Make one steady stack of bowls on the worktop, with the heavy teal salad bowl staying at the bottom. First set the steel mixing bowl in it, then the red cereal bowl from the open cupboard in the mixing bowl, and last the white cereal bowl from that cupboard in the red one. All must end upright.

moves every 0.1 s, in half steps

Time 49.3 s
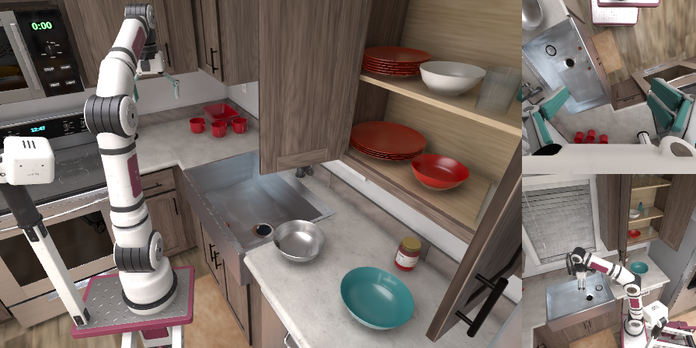C533 R414595504500600499401500487120e411576428

R500496498
R500498498
hold
Re501492494
hold
Re500484490
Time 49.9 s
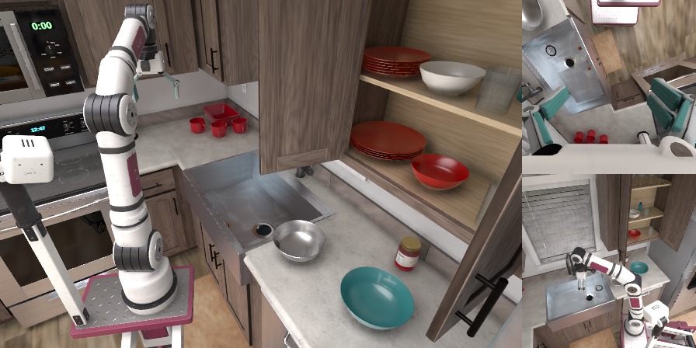C533 R414595504500600499401500487120e411575427

Re500478488
Re502474486
Re502476488
R500498500e502474486
Re502470486
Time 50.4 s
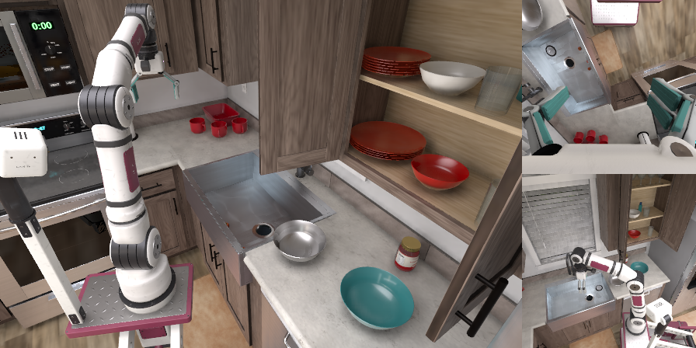C533 R414595504500600499401500487120e411569424

Re503466484
Re501464484
Re502464486
Re502464486
Re502462486
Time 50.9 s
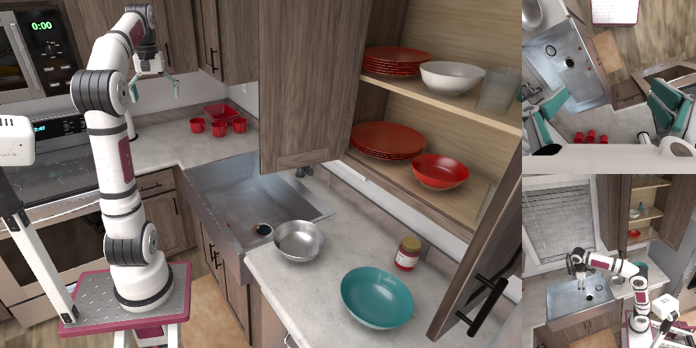C533 R414595504500600499401500487120e412559421

Re502462488
Re504462490
Re504462490
R502496500e504462490
Re503462492
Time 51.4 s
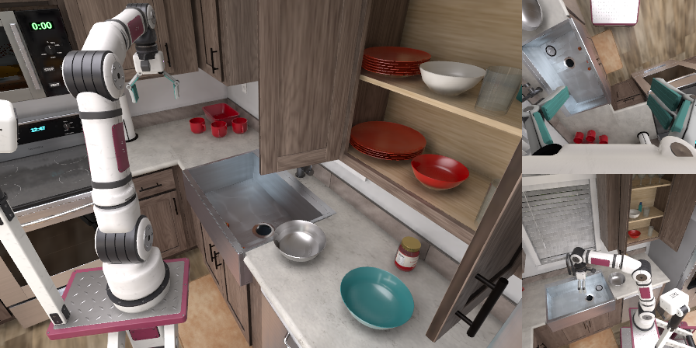C533 R414595505500600499401500487120e413549418

Re503464492
Re503466492
Re503468494
Re505468495
Re505470495
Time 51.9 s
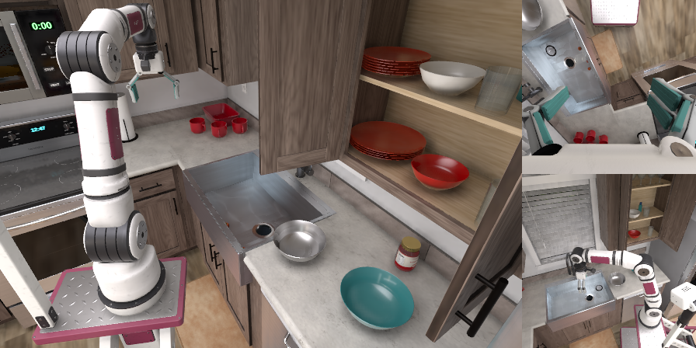C533 R414595505500600499401500487120e414539417

R500496498e503472496
Re503474496
Re505476497
Re504478499
R500496500e504480499
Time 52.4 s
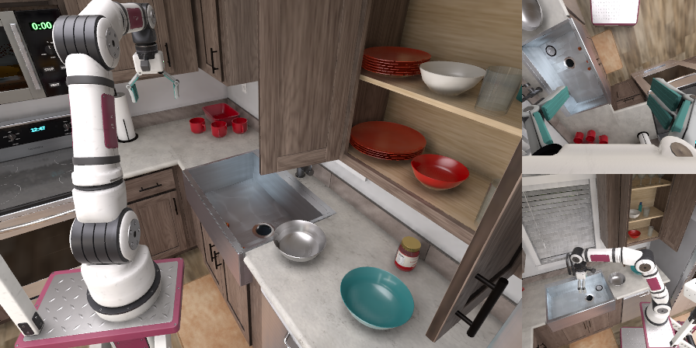C533 R414595504500600499401500487120e415533417

Re504482499
Re502488498
Re502492498
hold
R501494496e501494494
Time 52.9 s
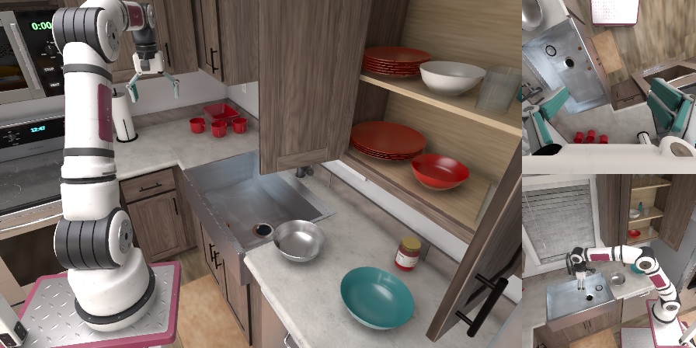C533 R414595504500600499401500487120e415530417

hold
hold
hold
hold
hold
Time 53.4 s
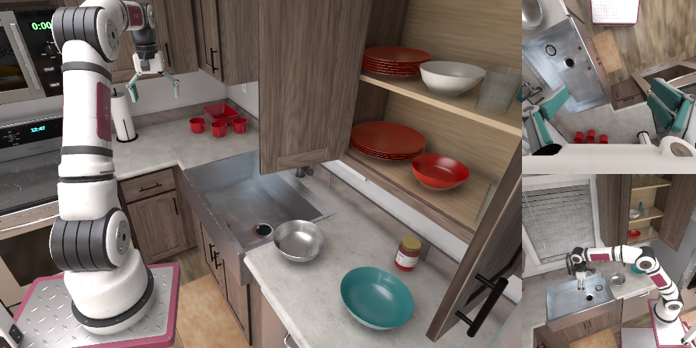C533 R414595504500600499401500487120e415530417

hold
R513514486504514501460
R527532474508528501460
R532538469508534501460
R531538471508536501460
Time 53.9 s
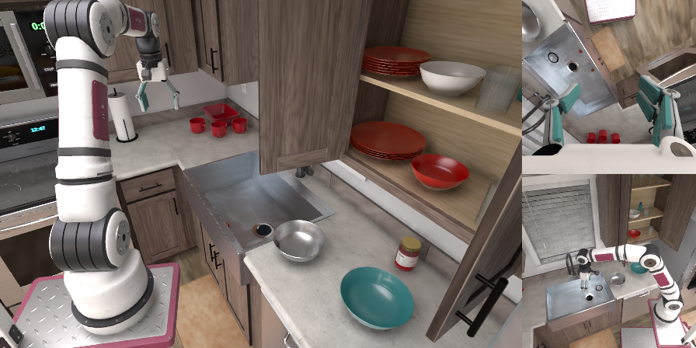C533 R419601500500600504400500504079e416526411

R531538471510536502460
R532536469510536502474
R532538469508536503500
R531538471508536503500
R531538471508536503500
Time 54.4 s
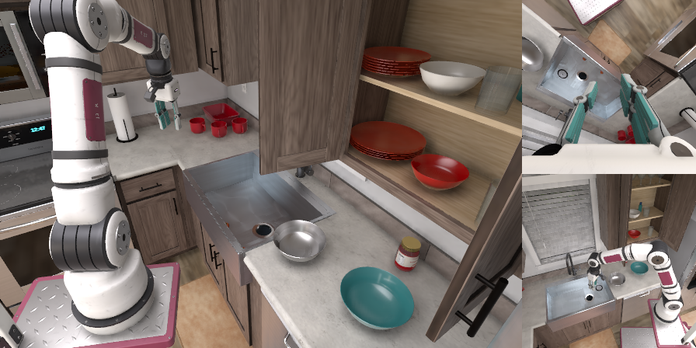C533 R427612492501599512407496537038e417522402

R531538471510534504500
R531538471510536504500
R531536471508536503500
R531536473508534503500
R531538473510534504500
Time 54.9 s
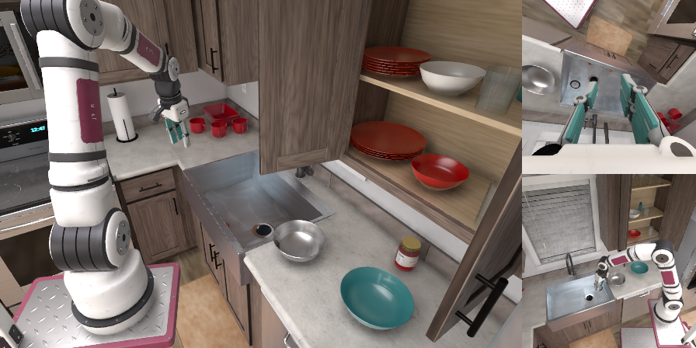C533 R435623484502598519425489565038e418519397

R531538471509536506500
R529536470509536506500
R531536473509536506500
R531536475509534506500
R533536473509534506500
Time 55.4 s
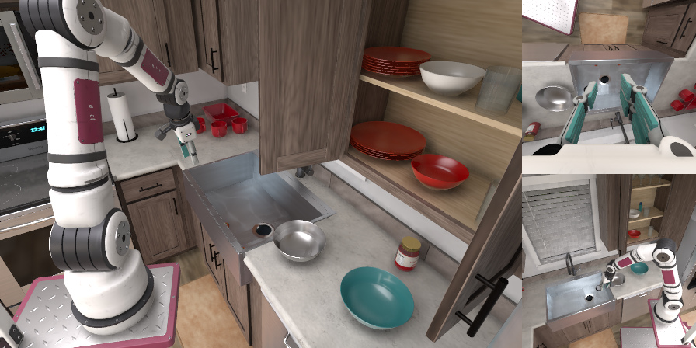C533 R444634477505596527452479585038e420519395

R531536473509534506500
R531534473509534506500
R533534473509536506500
R533534475509536506500
R533534475511534506500
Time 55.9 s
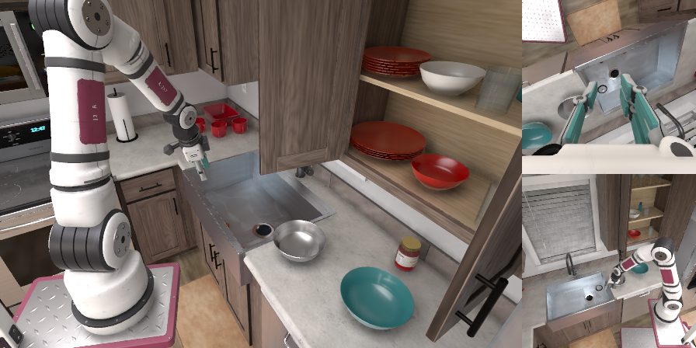C533 R453644470510594533483469593038e423520397

R533532475511534508500
R535530473511534508500
R533530475511534506500
R535532475511534506500
R534532477511534508500
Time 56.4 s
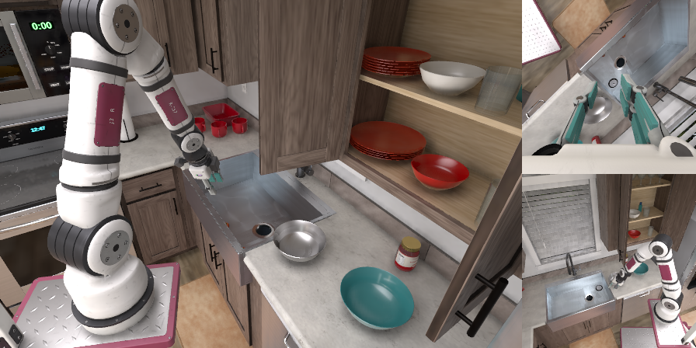C533 R462654463516591539516459590038e436522398

R534530477511534508500
R536530478511530506500
R539532476509526506500
R548540470503518505500
R559550461
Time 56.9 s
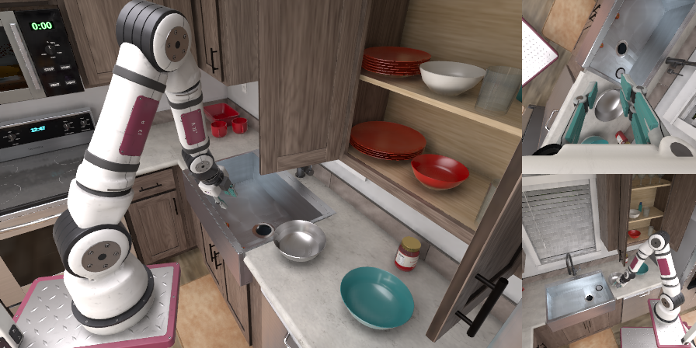C533 R472663456521589541541454579038e456528396

R572556457498502502500
R576558456498502502500
R578560456498504500500
R582558457498504500500
R584556457
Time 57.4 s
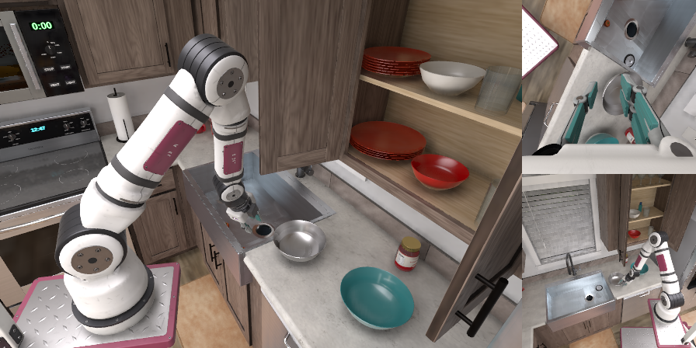C533 R493680444521590539544455578038e481542391

R584554459498502500500
R582550461
R579546465
R564536470
R544526479500500500500
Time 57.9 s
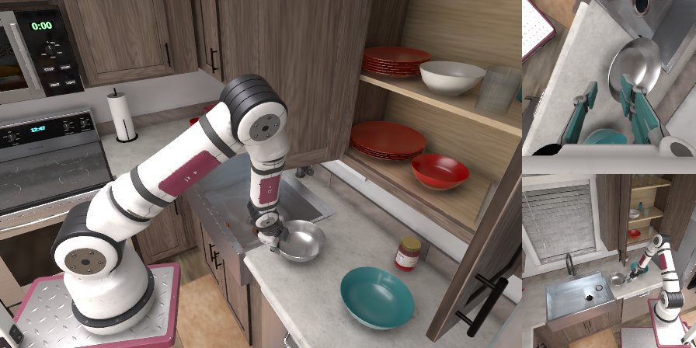C533 R515694434521590538544456578038e496556381

R520512489
hold
hold
hold
hold
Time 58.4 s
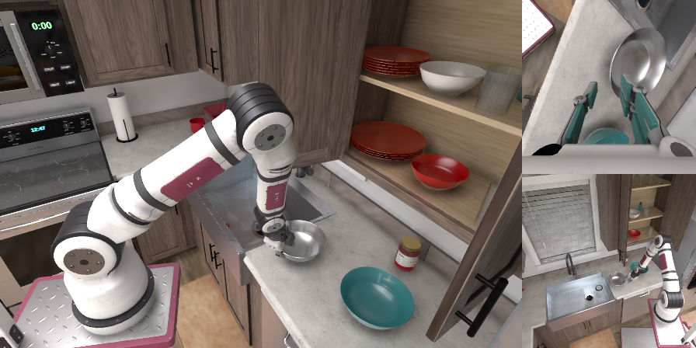C533 R518696433521590538544456578038e498558379

R498494502
hold
hold
hold
R503516509
